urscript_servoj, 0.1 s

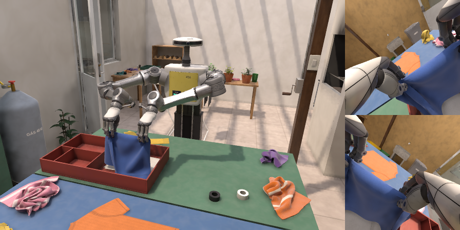R joints 59 57 -59 107 37 -68 67, 750 -235 1034, 18 0 -98, 98 0 18, 4, tips 17 42 133, 27 61 136, 6 63 137, -11 57 133. L joints 93 29 -95 93 44 -68 100, 749 -53 1034, 18 0 -98, -98 0 -18, 3, tips 18 -46 132, 26 -66 136, 7 -66 136, -12 -60 132. Torso joints 749. Base. Camera 1819 425 1595, -90 -27 -34, -29 96 2
servoj([1.0370, 0.9959, -1.0299, 1.8661, 0.6372, -1.1940, 1.1750]) # right
rq_move(246) # right
set_thumb([0.017, 0.042, 0.133]) # right
set_index([0.027, 0.061, 0.136]) # right
set_middle([0.006, 0.063, 0.137]) # right
set_ring([-0.011, 0.057, 0.133]) # right
servoj([1.6224, 0.5103, -1.6568, 1.6235, 0.7733, -1.1954, 1.7459]) # left
rq_move(247) # left
set_thumb([0.018, -0.046, 0.132]) # left
set_index([0.026, -0.066, 0.136]) # left
set_middle([0.007, -0.066, 0.136]) # left
set_ring([-0.012, -0.060, 0.132]) # left
set_torso([0.749])
set_base([0.000, 0.000, 0.0000])

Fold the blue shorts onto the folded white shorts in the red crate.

servoj([1.0086, 1.0097, -1.0310, 1.9079, 0.6141, -1.2008, 1.1983]) # right
rq_move(255) # right
set_thumb([0.021, 0.073, 0.119]) # right
set_index([0.022, 0.042, 0.127]) # right
set_middle([0.006, 0.050, 0.130]) # right
set_ring([-0.011, 0.055, 0.131]) # right
servoj([1.6253, 0.5161, -1.6828, 1.6674, 0.7585, -1.2036, 1.7909]) # left
rq_move(255) # left
set_thumb([0.021, -0.072, 0.119]) # left
set_index([0.022, -0.046, 0.128]) # left
set_middle([0.006, -0.053, 0.131]) # left
set_ring([-0.012, -0.058, 0.132]) # left
set_torso([0.748])
set_base([0.000, 0.000, -0.0006])
